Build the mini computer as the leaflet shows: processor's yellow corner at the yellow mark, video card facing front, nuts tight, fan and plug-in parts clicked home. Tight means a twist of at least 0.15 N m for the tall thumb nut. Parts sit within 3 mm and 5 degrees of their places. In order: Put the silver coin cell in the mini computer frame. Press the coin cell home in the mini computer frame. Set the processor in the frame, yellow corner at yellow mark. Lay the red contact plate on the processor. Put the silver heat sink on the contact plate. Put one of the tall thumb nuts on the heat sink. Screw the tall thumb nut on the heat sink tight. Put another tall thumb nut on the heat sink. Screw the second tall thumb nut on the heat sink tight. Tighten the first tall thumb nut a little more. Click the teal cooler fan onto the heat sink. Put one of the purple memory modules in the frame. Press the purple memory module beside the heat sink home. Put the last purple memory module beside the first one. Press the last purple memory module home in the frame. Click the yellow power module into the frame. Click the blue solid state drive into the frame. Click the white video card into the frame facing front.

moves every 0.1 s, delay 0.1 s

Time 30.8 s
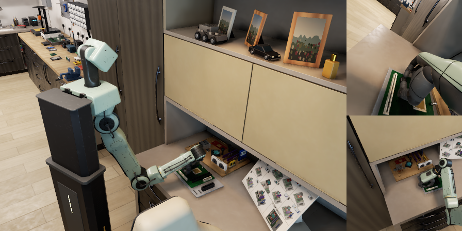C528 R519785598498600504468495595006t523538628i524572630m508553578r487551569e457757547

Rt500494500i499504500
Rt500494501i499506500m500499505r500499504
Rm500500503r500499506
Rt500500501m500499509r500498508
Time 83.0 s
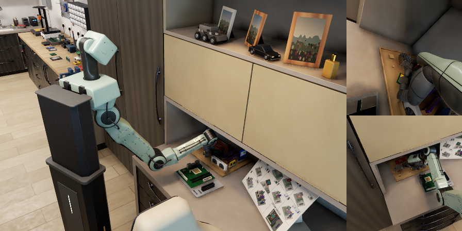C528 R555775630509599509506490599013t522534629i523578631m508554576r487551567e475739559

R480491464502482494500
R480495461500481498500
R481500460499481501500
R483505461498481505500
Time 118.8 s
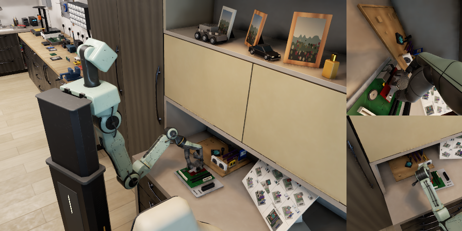C528 R538772598527587458585499553035t519517649i519588650m508554576r487552567e441760552

hold
hold
R501500499500502501500
R501499499501505501500
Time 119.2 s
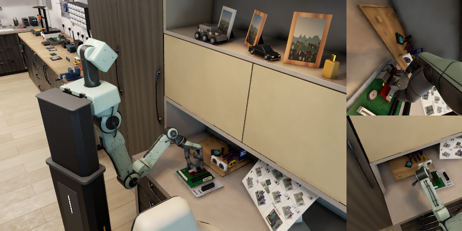C528 R538772598527587458585499552035t519517649i519588650m508554576r487552567e441760552

hold
R500500500499501501500
R501501500498500504500
R502503501498500506500
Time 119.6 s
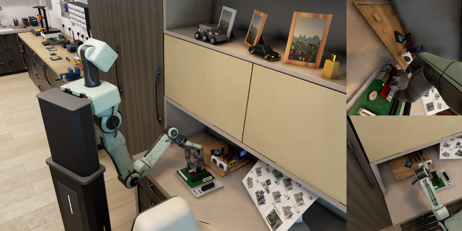C528 R538772597523587457587501549035t519517649i519588650m508554576r487552567e442760553

R503504501498500505500
R502504501498500504500
hold
hold
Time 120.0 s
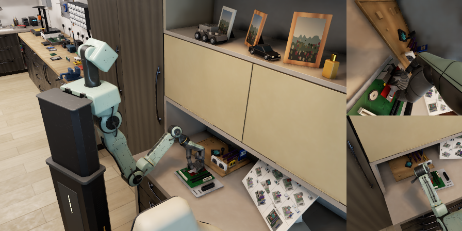C528 R539774598517588455587508549035t519517649i519588650m508554576r487552567e446758556

R500501500
hold
hold
R499501500
hold
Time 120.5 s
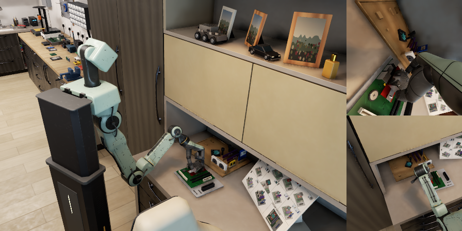C528 R538774598517588455587508549035t519517649i519588650m508554576r487552567e446758556

hold
R500499500500500500500
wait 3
R500500500t501522496i503481496
Rt500509499i501492499
Rt500499500i500501500
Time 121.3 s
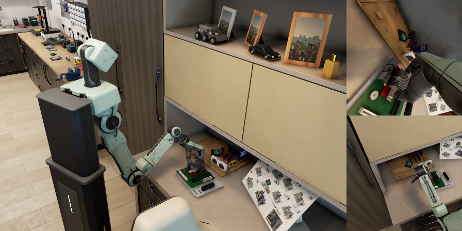C528 R538774598518588455587507549035t519517649i519588650m508554576r487552567e446758556

hold
hold
Rt499500500i500501500
Rt500498500i500502500
Rt500495500i500507500m500499503r500499502
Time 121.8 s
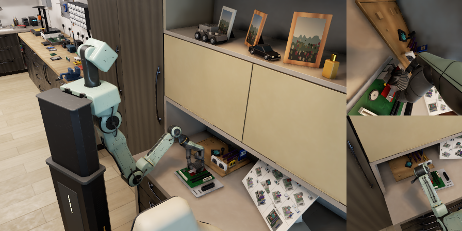C528 R538774598517588455587508549039t519514649i519591650m508554576r487552567e446758556

Rt500495500i500509500m500498508r500497507
Rt500498500i500506500m500498509r500497508
Rt500501500m500499508r500498508
R500496500t500503500m500500506r500499505
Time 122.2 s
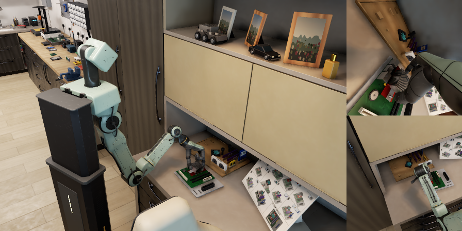C528 R538774598517588455587508549046t519510649i519599650m508552584r487549575e446758556

R500490500r500500504
R500485499
R500485499
R500490500
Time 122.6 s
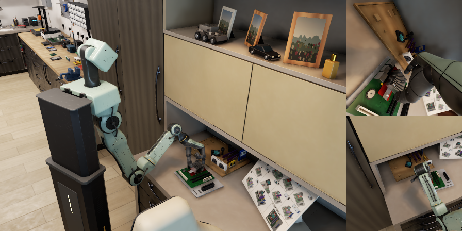C528 R538769597517588455587508549044t519513649i519599650m508552589r487548580e447758557

R500496500499500501500
hold
R500500500500500500500
hold
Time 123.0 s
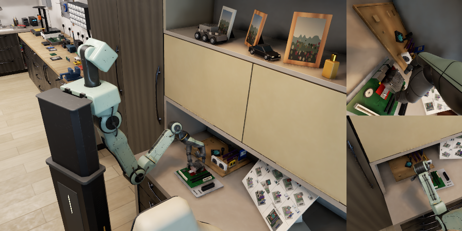C528 R538767597517587454587509549044t519513649i519599650m508552589r487549580e449757558

hold
hold
hold
R503494502502497499500t500502500i500497500
R506488504505493499500t500506500i500493500
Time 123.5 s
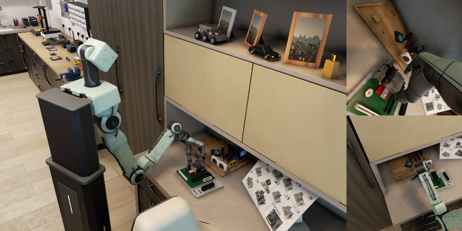C528 R538767597517588455587508549044t519513649i519599650m508552589r487549580e449757558

R510485507508489498500t500509500i500491500
R513485509510487497500t500511500i500490500
R515488511510485497500t500511500i501489500
R515490512510484496500t500509500i500495500
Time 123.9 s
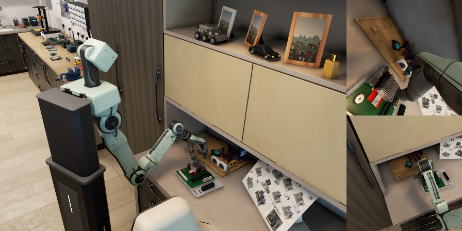C528 R544761602527591470577498564028t519523649i519588650m508552589r487549580e451757556

R516492514509484495500t501503500i501496500
R518494515508484495500
R519495516507483495500t501505499i501492499m500500499r500500499
R520497518507483494500t500502500i500499500m499500501r500499500
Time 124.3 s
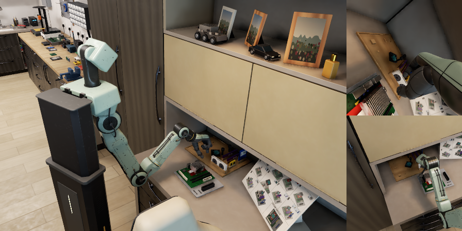C528 R551758609538592489558485580020t520529649i520582650m508552589r487549580e454757554

R521499521505482493500t500505499i500496499m499500500r500500499
R523501522504482493500t499499500i499503500m500500501r500500501
R525502525502483493500
R526505527500483493500
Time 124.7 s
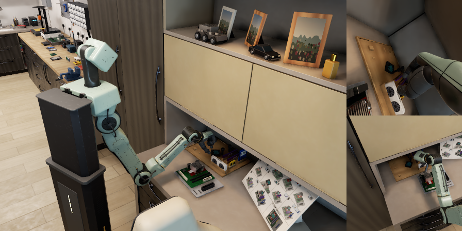C528 R560757617546588505537476590014t520533648i521579649m508552589r487548579e459755554

R527508530498483493500t500499500
R529510532495483493500
R529512534492484493500
R527513533489486494500
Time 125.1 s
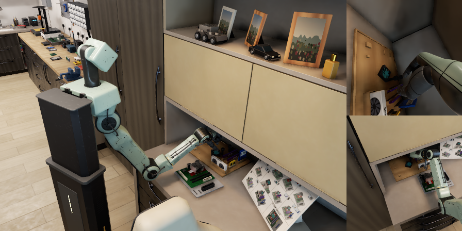C528 R574761632553583514507479597017t519531648i520582650m508552590r487548580e475746561

R521513529487490495500
R515513523487493496500
R508512514490496498500
R503511505494498499500
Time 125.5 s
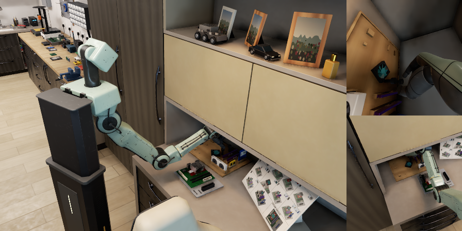C528 R583766643557582507492497600017t519531648i520582650m508552590r487548580e484737570

R500507501
hold
hold
hold
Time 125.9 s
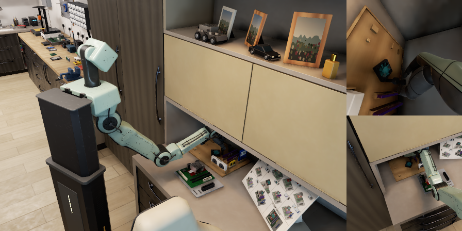C528 R583769644557582505491500600017t519531648i520582650m508552590r487548580e484737570

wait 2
R499505501
R499511501
R499513501
R500511500
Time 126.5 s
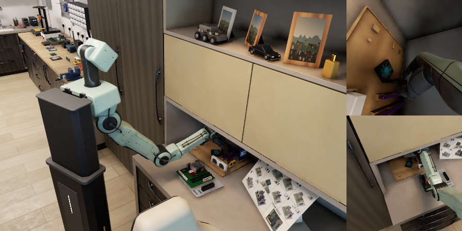C528 R583771644557582505491500600017t519531648i520582650m508552590r487548580e484737570

R500508500
R500506500
hold
hold
